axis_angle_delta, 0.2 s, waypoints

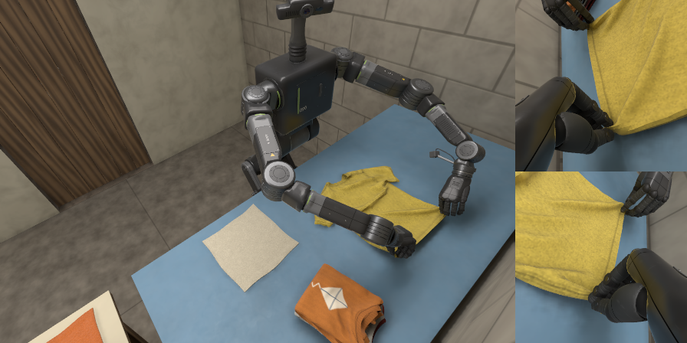R 598 -134 851, 17 2 -98, 9 99 4, 0, tips 13 42 125, 22 45 124, 3 53 126, -12 47 121, -28 49 109. L 622 142 850, 21 -2 -98, -12 99 -4, 0, tips 16 -37 126, 22 -50 126, 4 -49 126, -12 -47 122, -28 -49 109. Base. Camera 756 -722 1712, -61 39 -69, 61 79 -9

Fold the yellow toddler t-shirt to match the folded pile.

right position: 0.9 -0.1 -1.0; rotation: 0.04 -0.94 -0.33 2.4; gripper: 0.0; thumb: 0.4 1.8 -0.7; index: -0.2 -0.6 -0.2; middle: 0.1 -0.7 -0.3; ring: 0.0 0.0 0.0; little: 0.0 0.1 0.0
left position: 0.9 0.0 -0.9; rotation: 0.18 -0.96 -0.21 2.2; thumb: 0.2 -2.2 -0.8; index: -0.2 1.1 -0.4; middle: 0.1 0.6 -0.4; ring: 0.0 -0.1 0.0; little: 0.0 -0.1 0.0
